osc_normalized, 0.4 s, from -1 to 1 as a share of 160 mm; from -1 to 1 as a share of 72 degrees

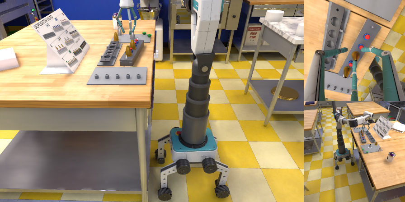R 406 -329 1038, 0 0 -100, -97 23 0, 51, tips 0 -32 199, 28 16 200, -28 16 199. Base. Camera 306 1061 1438, -2 -83 -56, -100 4 -2

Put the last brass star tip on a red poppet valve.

[0.263, -0.515, 0.008, 0.000, 0.000, 0.000, 0.42, 0.000, 0.000, 0.000, 0.000, 0.000, 0.000, 0.000, 0.000, 0.000, 0.000, 0.000, 0.000]
